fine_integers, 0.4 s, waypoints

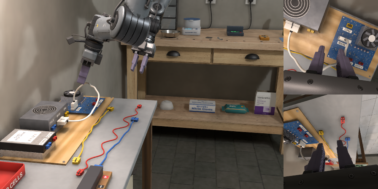R 243 -156 144, 16 56 -81, -99 5 -15, 30. L 402 69 153, 33 11 -94, 28 -96 -1, 30. Base. Camera -165 1339 562, 24 -92 -33, -97 -25 0
24285,-15561,14440,-18147,18164,4110,2960,40170,6944,15279,-29998,-4269,-5432,2960,0,0,0

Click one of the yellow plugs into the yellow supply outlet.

26022,-12500,12871,-18836,19451,3118,2960,35752,18945,15198,-26538,-11644,-5309,2960,-3,0,0
